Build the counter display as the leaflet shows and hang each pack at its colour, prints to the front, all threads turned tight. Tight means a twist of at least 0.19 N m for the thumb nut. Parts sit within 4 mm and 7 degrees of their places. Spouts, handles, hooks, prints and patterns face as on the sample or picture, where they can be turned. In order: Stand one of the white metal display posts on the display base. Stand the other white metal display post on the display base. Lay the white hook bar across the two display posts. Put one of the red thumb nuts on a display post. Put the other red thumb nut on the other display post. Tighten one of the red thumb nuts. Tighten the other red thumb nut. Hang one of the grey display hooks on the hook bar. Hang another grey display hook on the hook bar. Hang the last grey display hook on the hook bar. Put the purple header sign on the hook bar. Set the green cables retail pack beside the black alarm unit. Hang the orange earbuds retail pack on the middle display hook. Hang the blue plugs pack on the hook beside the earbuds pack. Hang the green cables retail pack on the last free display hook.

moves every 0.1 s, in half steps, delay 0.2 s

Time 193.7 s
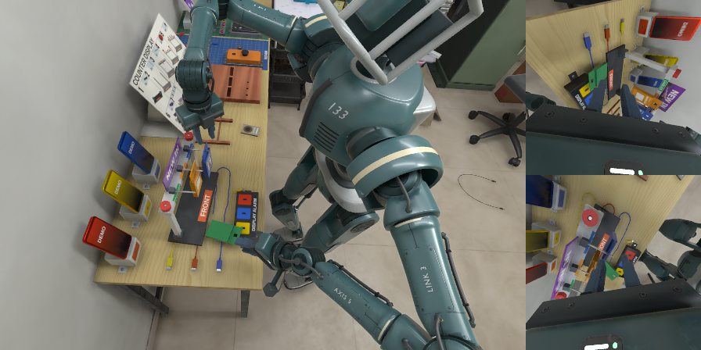C558 R470669384503600500587497550028e474609459 L495699318427557538447418523027e581635248

R498510507501560502500 L502534532516488518500
R496510505502552499500 L501532524514490517500
R498512504502542499500 L502538519511492514500
R500514503500528500500 L501540514507494509500
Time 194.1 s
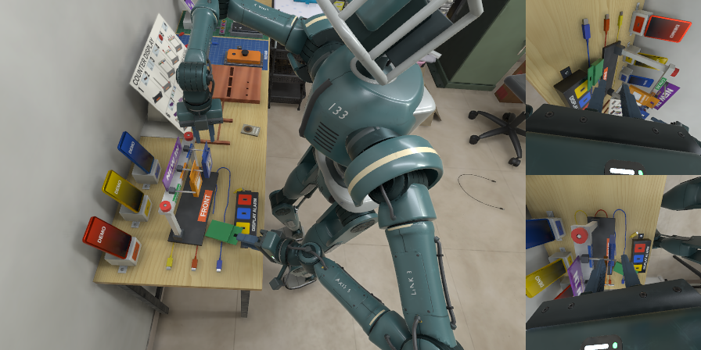C558 R469671385502600500599498512028e475609460 L495705324418544536456411510027e580646250

R498518501500514500500 L502544509504498505500
R498520501 L501544504502500503500
R500514500500500500500 L501538502
L500530500
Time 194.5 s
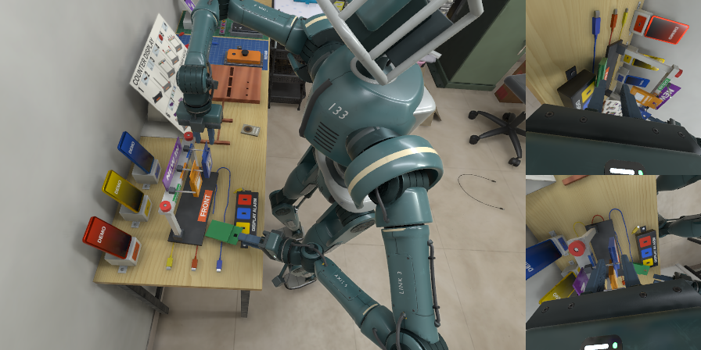C558 R469674386503600499599497489028e475610460 L496714327413535535463407502027e580656254

L500520500
L500510500
L500504500
hold
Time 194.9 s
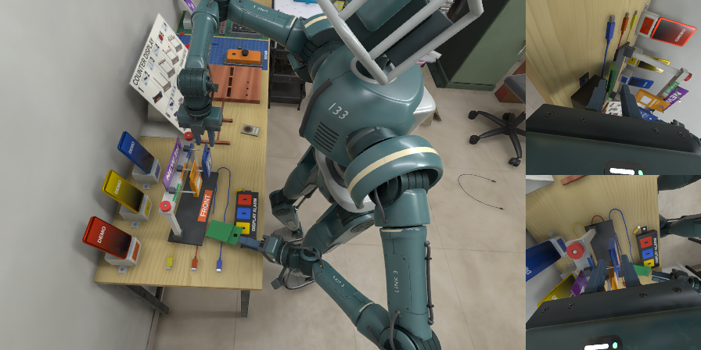C558 R469676386503600499599497489028e475611460 L496721327413534535464407502027e579660256

hold
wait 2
R500506500 L495500496
R500512500 L489502496
R500520500 L482504496502498499500
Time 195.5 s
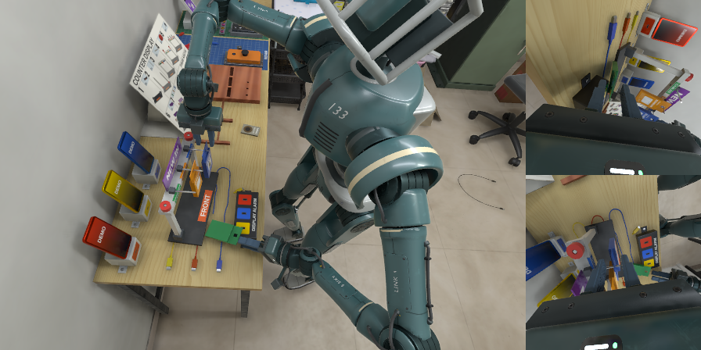C558 R469676386503600499599497489028e475611460 L496721327413534535464407502027e579660256

R500526500e498506497 L479506499
R500530500500500503500e498506497 L477508503
R500532500 L475510507
R500530500 L473512511
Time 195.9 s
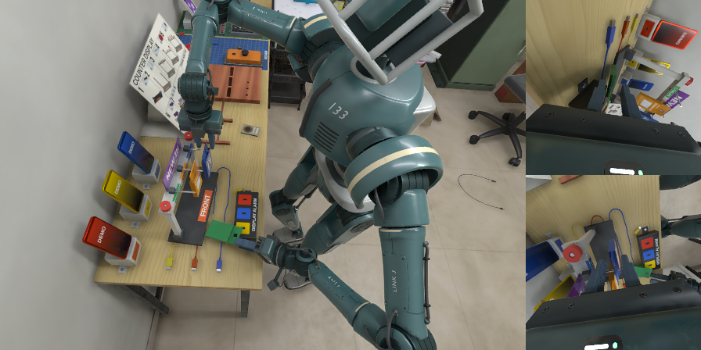C558 R469680386502600499599498489028e474612460 L492722326413535535463407501027e577662257

R498526501 L473512511
R498518501 L473510511
R500510500 L475510510
L483508508
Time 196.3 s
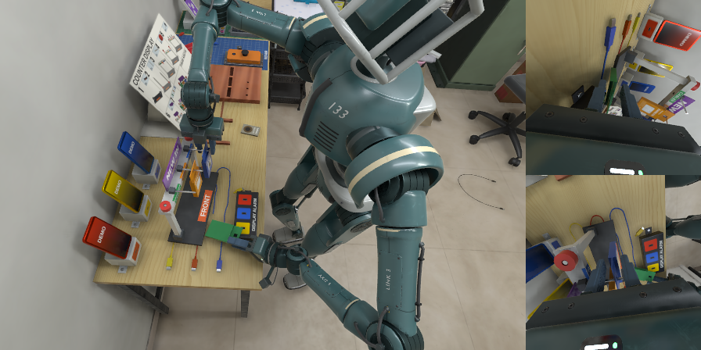C558 R469687386501600499599498489028e474615459 L486724329413535535463407500027e573666259

L491506505
L496502501
hold
hold
